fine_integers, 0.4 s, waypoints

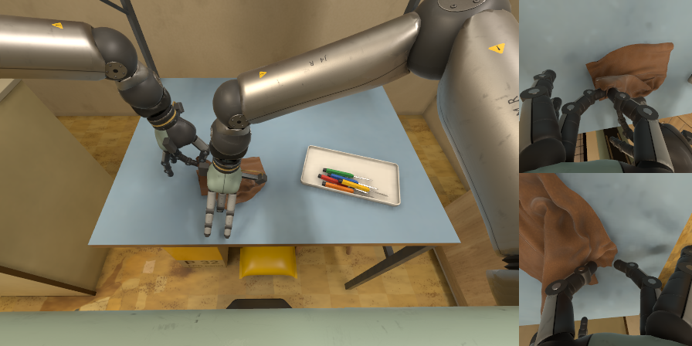R 428 98 26, -4 20 -98, -100 1 4, 24, tips 0 -22 145, 23 102 129, 0 20 147, -23 103 129. L 512 163 77, -1 -24 -97, 0 -97 24, 0, tips 0 11 145, 23 -78 145, 0 -5 147, -23 -77 145. Base. Camera 127 1 574, 57 -1 -82, -1 -100 0
42809,9830,2639,-21214,21431,2604,2444,0,-2184,14539,2303,10232,12935,0,2030,14682,-2303,10289,12883,51239,16309,7667,28945,-42,-111,0,0,1135,14466,2303,-7798,14529,0,-545,14681,-2303,-7734,14489,0,0,0

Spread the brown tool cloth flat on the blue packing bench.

42791,9807,2140,-21208,21431,2611,2449,0,-2176,14546,2303,10224,12944,0,2090,14661,-2303,10280,12891,51141,16192,7555,28951,-36,-113,0,0,-1494,12986,2303,-7871,14482,0,3233,11914,-2303,-7742,14482,0,-6,-2
